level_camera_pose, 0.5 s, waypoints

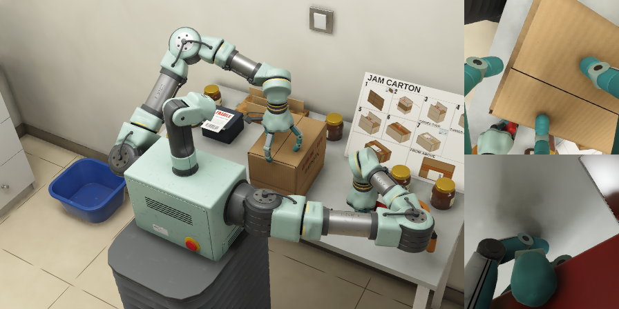R 302 1368 1234, 3 100 -1, -42 0 -91, 27, tips 0 0 136, -25 -13 89, 30 -21 69. L 58 1172 1370, 0 100 -2, -47 1 88, 89, tips 0 52 147, 46 -26 146, -45 -26 146. Base. Camera 1380, -5 65 75, 100 7 0
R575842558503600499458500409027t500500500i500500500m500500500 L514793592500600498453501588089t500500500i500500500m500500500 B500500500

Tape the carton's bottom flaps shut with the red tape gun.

R575830559505600498457500410013t500500501i542526433m452528448 L514794592498600497453501588091t500502500m502496501
